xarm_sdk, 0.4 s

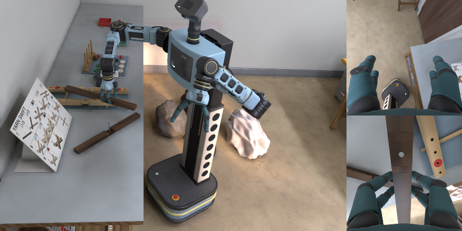R 438 -201 138, -1 -1 -100, -81 -58 1, 28, tips 19 -26 130, 19 19 131, -19 19 131, -19 -26 131. L 402 470 436, 42 24 -88, 73 -67 16, 112, tips 19 66 131, 19 -66 131, -19 -66 131, -19 66 131. Base. Camera 1017 1186 1196, -47 -63 -61, -83 55 7
right.set_servo_cartesian([437.8, -201.0, 137.6, 179.5, -0.1, -54.2])
right.set_gripper_position(217)
right.move_thumb(18.8, -26.1, 129.6)
right.move_index(18.6, 18.6, 130.8)
right.move_middle(-18.6, 19.2, 130.7)
right.move_ring(-18.6, -25.5, 130.7)
left.set_servo_cartesian([402.0, 470.0, 435.9, 169.5, -27.0, 52.4])
left.set_gripper_position(850)
left.move_thumb(18.6, 66.1, 131.0)
left.move_index(18.6, -66.1, 131.1)
left.move_middle(-18.6, -66.1, 131.1)
left.move_ring(-18.6, 66.1, 131.0)
base.move(0.0, 0.0, 0.0)

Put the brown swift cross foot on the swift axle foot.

right.set_servo_cartesian([439.4, -81.1, 159.3, 179.6, 0.1, -69.2])
right.set_gripper_position(104)
right.move_thumb(18.7, 9.0, 111.4)
right.move_index(18.6, -29.1, 90.9)
right.move_middle(-18.6, -28.4, 91.9)
right.move_ring(-18.6, 25.8, 94.1)
left.set_servo_cartesian([402.0, 470.9, 435.5, 169.5, -26.9, 52.4])
